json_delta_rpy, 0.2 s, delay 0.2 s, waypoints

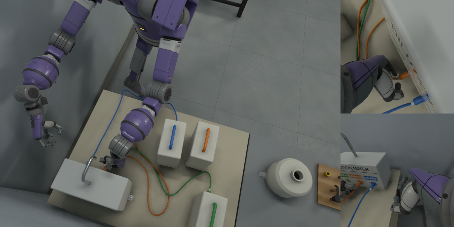R 679 -7 902, -17 55 -82, 98 16 -10, 12, tips 18 28 106, 18 66 107, 7 43 74, -10 40 66. L 655 209 825, 37 -69 -62, 15 -61 78, 12, tips 17 -28 106, 17 -66 108, 6 -43 74, -10 -40 66. Base. Camera 706 513 1840, -38 -17 -91, -51 86 5

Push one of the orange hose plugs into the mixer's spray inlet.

{"right": {"position": {"x": -24.0, "y": -8.6, "z": 0.0}, "rotation": {"roll": 1.0, "pitch": -0.1, "yaw": 0.1}, "thumb": {"thumb_x": -0.1, "thumb_y": -0.2, "thumb_z": 0.0}, "index": {"index_x": 0.2, "index_y": -0.6, "index_z": 0.4}, "middle": {"middle_x": 0.0, "middle_y": 0.0, "middle_z": 0.1}, "ring": {"ring_x": 0.0, "ring_y": 0.0, "ring_z": 0.1}}, "left": {"position": {"x": -21.4, "y": -12.9, "z": 0.0}, "rotation": {"roll": 0.0, "pitch": 0.2, "yaw": 0.2}, "grip": 0.13, "thumb": {"thumb_x": 0.0, "thumb_y": 0.1, "thumb_z": 0.0}, "index": {"index_x": 0.4, "index_y": -0.2, "index_z": 0.0}, "middle": {"middle_x": 0.0, "middle_y": -0.2, "middle_z": -0.5}, "ring": {"ring_x": 0.0, "ring_y": -0.1, "ring_z": -0.3}}, "base": {"forward": 22.1, "left": 11.2, "turn_left": 0.1}}
